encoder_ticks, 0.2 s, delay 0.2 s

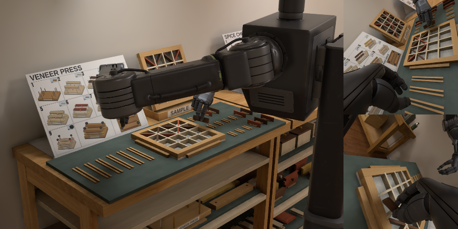R joints 53 70 -79 101 118 -48 -95, 435 -258 77, 22 11 -97, -15 99 7, 2, tips 12 32 105, 19 47 105, 4 46 104, -8 33 56, -18 33 51. L joints 77 48 -89 103 83 -47 -7, 519 108 164, 0 0 -100, -49 87 0, 13, tips 13 -27 105, 20 -52 106, 5 -52 105, -8 -34 56, -18 -33 50. Torso joints 831. Base. Camera -320 1216 705, 48 -80 -35, -86 -51 0
2654,2849,1149,3193,3392,1502,962,2,12,32,105,19,47,105,4,46,104,-8,33,56,-18,33,51,2921,2596,1039,3217,2998,1516,1967,13,13,-27,105,20,-52,106,5,-52,105,-8,-34,56,-18,-33,50,831,0,0,2048

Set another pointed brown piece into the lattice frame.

2708,2673,1123,3180,3273,1477,1053,0,11,40,102,18,44,104,4,43,102,-9,33,56,-18,33,51,2921,2597,1040,3218,2999,1515,1967,13,13,-27,105,20,-52,106,5,-52,105,-8,-34,55,-18,-33,50,830,0,0,2048
